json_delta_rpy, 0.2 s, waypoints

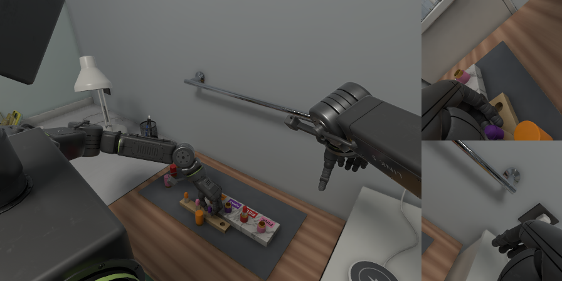R 541 -174 1133, 0 0 -100, 100 0 0, 81, tips 13 -10 103, 18 89 104, 3 90 105, -11 90 102, -24 88 86. L 482 136 836, 0 0 -100, -26 97 0, 13, tips 12 -27 105, 20 -53 105, 5 -53 105, -8 -34 56, -18 -33 50. Base. Camera 79 -296 1478, 58 61 -54, 72 -70 -1

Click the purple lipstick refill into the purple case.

{"right": {"position": {"x": 0.0, "y": -0.1, "z": 0.0}}, "left": {"position": {"x": 0.1, "y": 0.2, "z": -0.8}, "grip": 0.00, "thumb": {"thumb_x": 0.0, "thumb_y": -3.8, "thumb_z": 0.0}, "index": {"index_x": 0.0, "index_y": 4.0, "index_z": 0.0}, "middle": {"middle_x": 0.0, "middle_y": 4.0, "middle_z": 0.0}, "ring": {"ring_x": 0.0, "ring_y": 0.0, "ring_z": -0.7}, "little": {"little_x": -0.3, "little_y": -0.4, "little_z": -0.6}}}
